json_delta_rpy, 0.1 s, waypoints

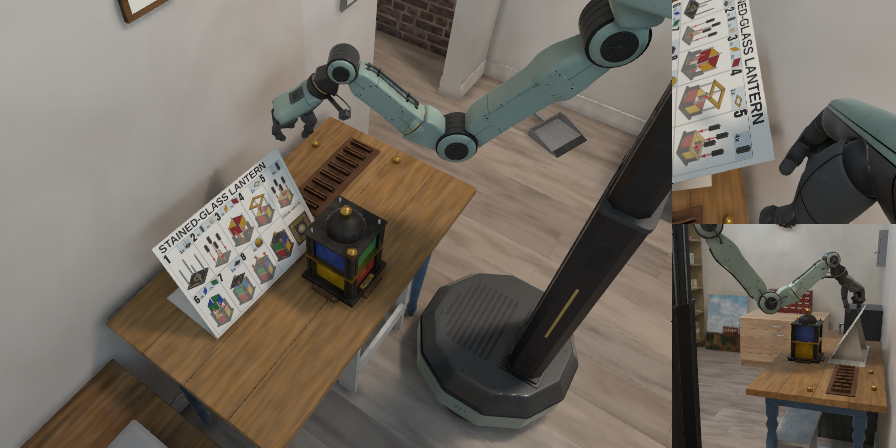R 670 304 300, 17 -19 -97, 70 71 -2, 23, tips 19 27 149, 20 86 150, 8 52 90, -13 49 79. Base. Camera -16 1113 1285, 34 -51 -79, -82 -57 1

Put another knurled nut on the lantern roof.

{"arm": {"position": {"x": 39.2, "y": -21.6, "z": -30.0}, "rotation": {"roll": 1.0, "pitch": 0.2, "yaw": 1.2}, "thumb": {"thumb_x": 0.1, "thumb_y": -0.2, "thumb_z": 0.0}, "index": {"index_x": -0.3, "index_y": 0.2, "index_z": 0.0}, "middle": {"middle_x": -0.1, "middle_y": 0.0, "middle_z": 0.0}, "ring": {"ring_x": 0.0, "ring_y": 0.0, "ring_z": 0.1}}}
